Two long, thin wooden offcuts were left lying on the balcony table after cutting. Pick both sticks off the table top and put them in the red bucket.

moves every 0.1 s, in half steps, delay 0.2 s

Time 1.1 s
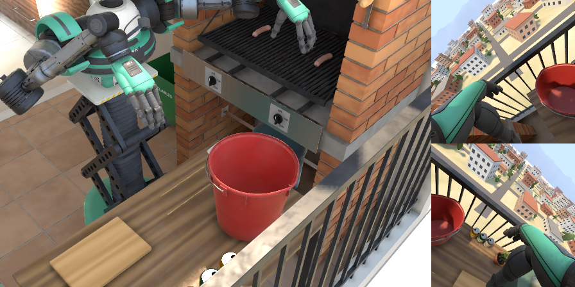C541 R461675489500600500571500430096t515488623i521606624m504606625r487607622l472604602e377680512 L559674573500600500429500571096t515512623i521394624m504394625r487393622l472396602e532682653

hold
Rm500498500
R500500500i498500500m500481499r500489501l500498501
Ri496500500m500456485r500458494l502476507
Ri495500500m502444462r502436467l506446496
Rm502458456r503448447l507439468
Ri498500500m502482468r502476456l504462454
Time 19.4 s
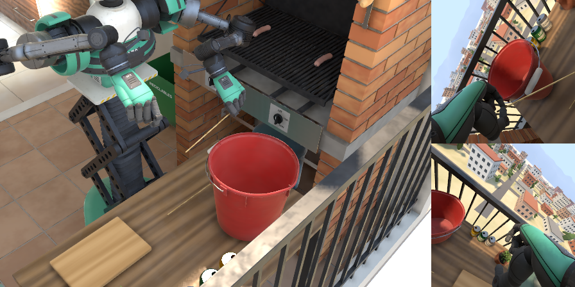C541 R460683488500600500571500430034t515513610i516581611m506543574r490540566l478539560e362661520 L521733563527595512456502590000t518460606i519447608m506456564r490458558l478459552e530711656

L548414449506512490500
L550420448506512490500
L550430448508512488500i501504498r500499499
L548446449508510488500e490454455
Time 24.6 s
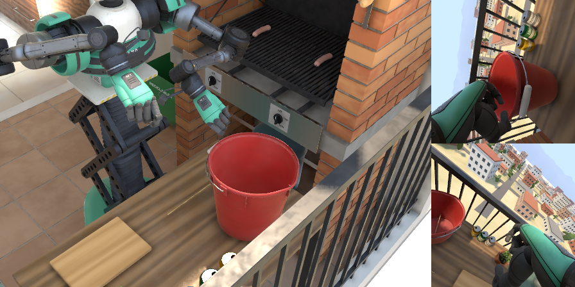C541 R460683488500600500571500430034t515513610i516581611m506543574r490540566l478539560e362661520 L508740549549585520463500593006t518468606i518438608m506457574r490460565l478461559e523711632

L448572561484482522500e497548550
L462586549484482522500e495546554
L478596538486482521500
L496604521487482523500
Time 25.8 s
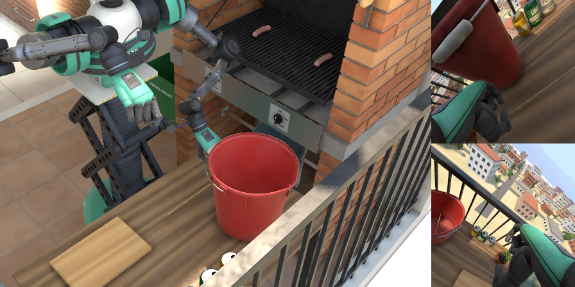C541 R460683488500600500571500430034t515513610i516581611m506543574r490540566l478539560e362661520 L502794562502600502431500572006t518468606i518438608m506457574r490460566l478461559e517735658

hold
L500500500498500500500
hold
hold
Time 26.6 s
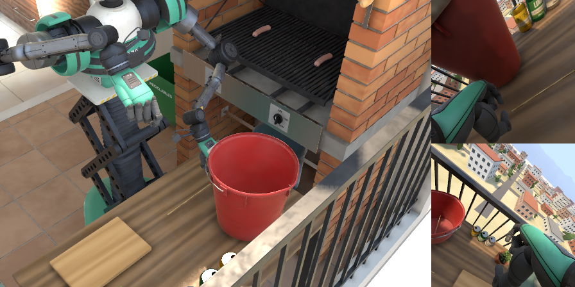C541 R460683488500600500571500430034t515513610i516581611m506543574r490540566l478539560e362661520 L503804559500600500429500571006t518468606i518438608m506457574r490460566l478461559e515738657

L496540493
L500526498
L500518502
L500512500
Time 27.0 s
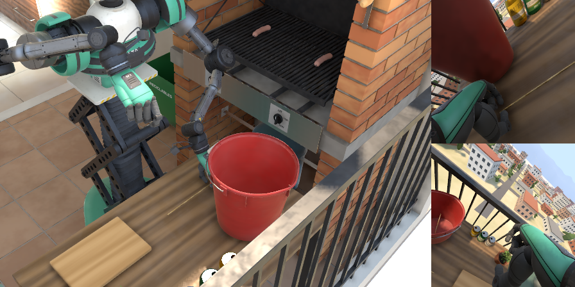C541 R460683488500600500571500430034t515513610i516581611m506543574r490540566l478539560e362661520 L502814556500600500429500571006t518468606i518438608m506457574r490460566l478461559e511741653

hold
hold
hold
Lt500498501i500501502
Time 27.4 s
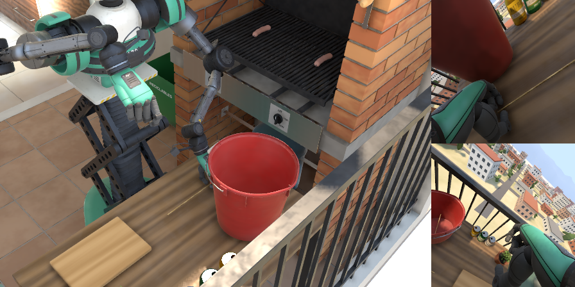C541 R460683488500600500571500430034t515513610i516581611m506543574r490540566l478539560e362661520 L503815556500600499429501571005t518468606i518438607m506457574r490460566l478461559e510742653

Lt500496500i500504501
hold
Lt500497500i500504500
Li500504501
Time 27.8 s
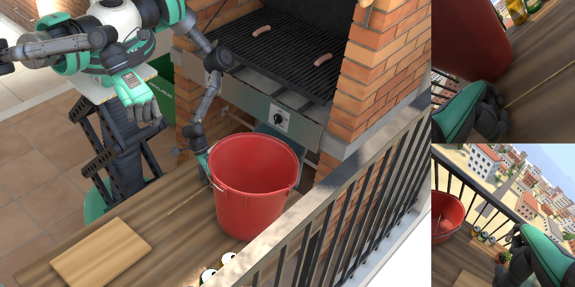C541 R460683488500600500571500430034t515513610i516581611m506543574r490540566l478539560e362661520 L503815556500600499429501571002t518466606i518440607m506457574r490460566l478461559e510742653

Lt500498500
Li500504501
Lt500498501i500504501
Lt500498501i500504501
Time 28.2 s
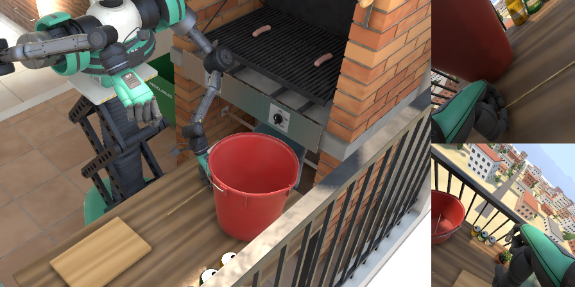C541 R460683488500600500571500430034t515513610i516581611m506543574r490540566l478539560e362661520 L503815556500600499429501571000t518463606i519443607m506457574r490460566l478461559e510742653

Lt500497501i500504501
Lt500496500
Lt500500499i500501500
Lt501498498i501503498m500500499r500500499l501500499
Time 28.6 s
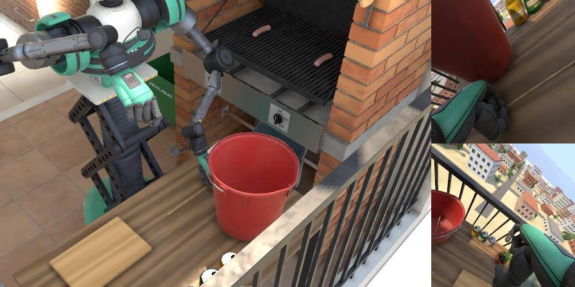C541 R460683488500600500571500430034t515513610i516581611m506543574r490540566l478539560e362661520 L503815556500600499429501571000t517461607i519447608m506457574r490460566l478461559e510742653

Lt501497498m500500497r500500497l501500497
L497506505
L495498507m500500497r500500497
L495486507m500500497r500500497l500500498
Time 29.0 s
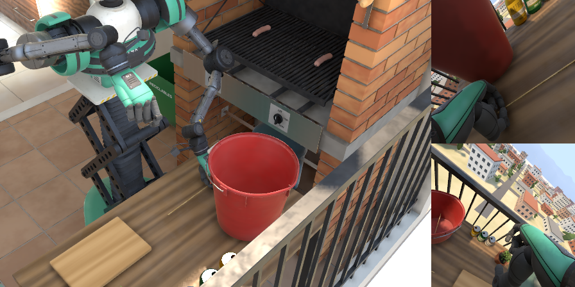C541 R460683488500600500571500430034t515513610i516581611m506543574r490540566l478539560e362661520 L503815556500600499429501571000t518461606i519447607m507457572r490460564l479461557e510742653

L496466509502502498500
L494448511i500503499m500500497r500500497l500499498
L494434520501504496500
L493422524503508493500t500497498i500504498m500500497r499499498l500499498e527474521
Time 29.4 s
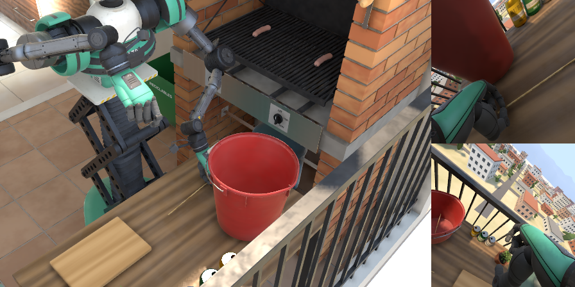C541 R460683488500600500571500430034t515513610i516581611m506543574r490540566l478539560e362661520 L502811558501600500430501571000t518461606i519447607m507457569r491460561l479461555e511741654

L493410532504510491500e531466522
L492402537504512489500e531464522
L492394537506512489500m500499498r500499499l500499499e531462522
L494392536506512489500e528462516
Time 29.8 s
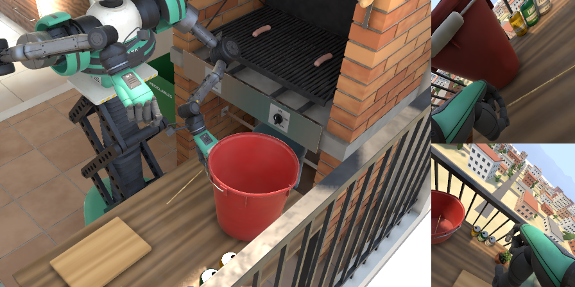C541 R460683488500600500571500430034t515513610i516581611m506543574r490540566l478539560e362661520 L500794563506600501434503575000t518461606i519447608m507457566r490459558l478460553e516736659

L501388531506514489500e527458511
L505388523508514488500e525458503
L516386509508514488500e525456491
L525388494508514488500e522454481
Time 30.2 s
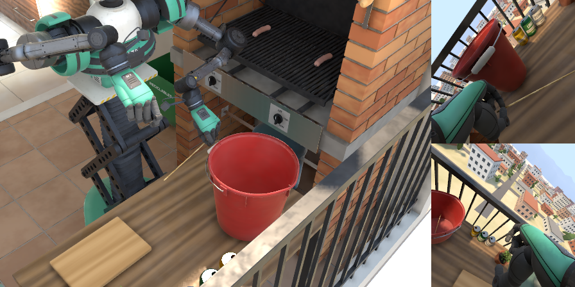C541 R460683488500600500571500430034t515513610i516581611m506543574r490540566l478539560e362661520 L500771570515599503442506581000t518461606i519447608m507456564r490458558l478459552e522728663

L540396477508512488500e520454471
L548402465510512488500e519454463
L554410456510512490500e514456460
L557412451508512492500e511456459
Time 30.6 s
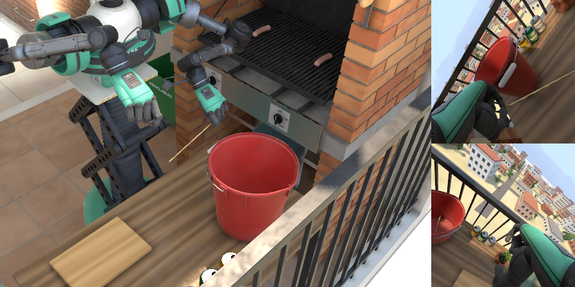C541 R460683488500600500571500430034t515513610i516581611m506543574r490540566l478539560e362661520 L506749569524597507450506586000t518461606i519447608m507456564r490458558l478459552e527719660

L558414448507510492500
L558414448506510490500
L556412449506510490500
L555414451508512492500
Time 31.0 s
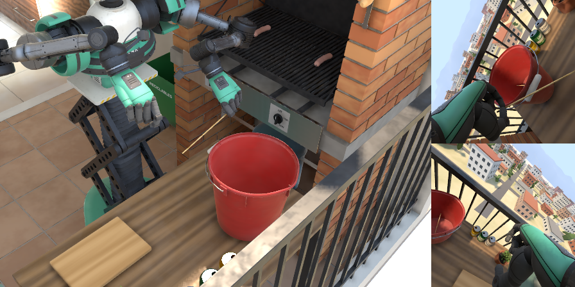C541 R460683488500600500571500430034t515513610i516581611m506543574r490540566l478539560e362661520 L518731559530595511457503590000t518461606i519447608m507456564r490458558l478459552e529710651

L555416451508512490500
L557422451508512488500
L555438451508510488500
L550454456506510489500
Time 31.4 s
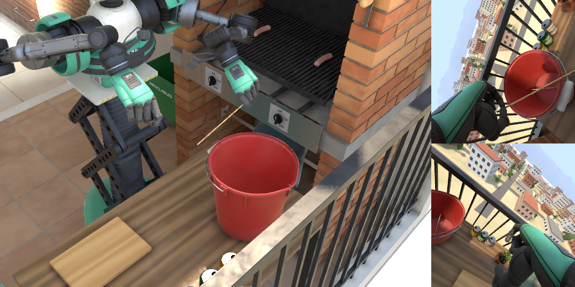C541 R460683488500600500571500430034t515513610i516581611m506543574r490540566l478539560e362661520 L530713548538592514465500594000t518461606i519447608m507456564r490458558l478459552e529700641

L531476473502506491500
hold
hold
hold
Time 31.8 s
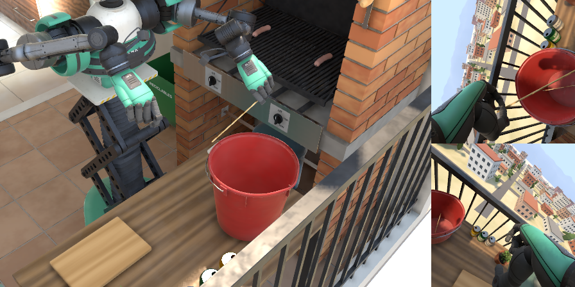C541 R460683488500600500571500430034t515513610i516581611m506543574r490540566l478539560e362661520 L539705541544589515470498596000t518461606i519447608m507456564r490458558l478459552e527693634

hold
L513492475507504496500
L524490452513508493500e477472452
L523520446515508486500e475482452
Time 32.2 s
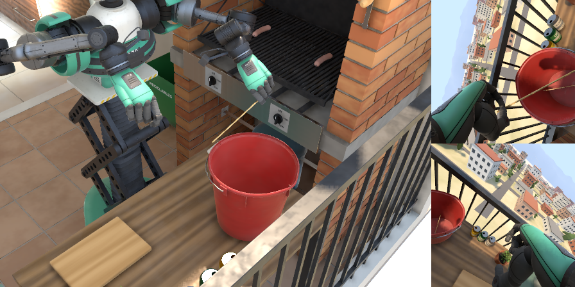C541 R460683488500600500571500430034t515513610i516581611m506543574r490540566l478539560e362661520 L539705541544588515471498596000t518461606i519447608m507456564r490458558l478459552e527694634

L514562454515508482500e480506465
L504596464512506481500e484530475
L496608474510506481500e488538482
L491616479510506481500
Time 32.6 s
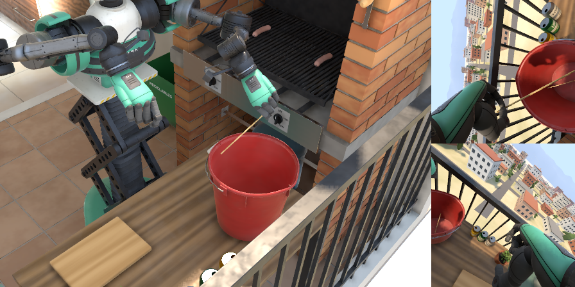C541 R460683488500600500571500430034t515513610i516581611m506543574r490540566l478539560e362661520 L544712531553582522475490596000t518461606i519447608m507456564r490458558l478459552e523691625

L486616481510506481500
L481614480511506483500
L478612482511506485500
L476606485509506486500
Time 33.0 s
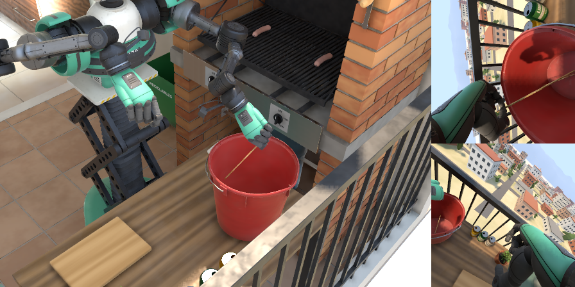C541 R460683488500600500571500430034t515513610i516581611m506543574r490540566l478539560e362661520 L542735526564572526477486596000t518461606i519447608m507456564r490458558l478459552e520700621

L479596486510506488500
L481582488508504490500e469526478
L484568491506504490500t500497499i501504497r500499500
L488552492505502493500
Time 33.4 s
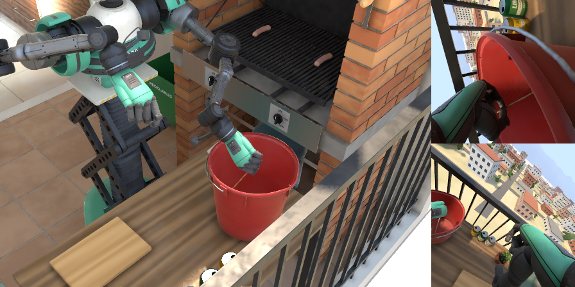C541 R460683488500600500571500430034t515513610i516581611m506543574r490540566l478539560e362661520 L538756523572563529479480596000t518461606i519447608m507456564r490458558l478459552e513709616

L490540494503502495500
L495522497
hold
hold
